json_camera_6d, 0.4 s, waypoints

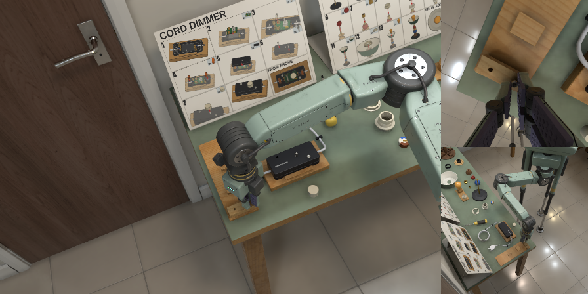R 70 134 1037, 15 57 80, 66 -67 35, 8. Base. Camera 966, -15 -58 -80
{"arm": {"position": [0.070, 0.134, 1.037], "rotation": [-0.738, -0.477, 0.477, 0.658, -0.665, 0.354], "gripper": 0.008}, "base": [0.000, 0.000, 0.000]}

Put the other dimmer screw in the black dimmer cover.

{"arm": {"position": [0.068, 0.116, 1.017], "rotation": [-0.761, -0.453, 0.464, 0.631, -0.681, 0.370], "gripper": 0.000}, "base": [0.000, 0.000, 0.000]}
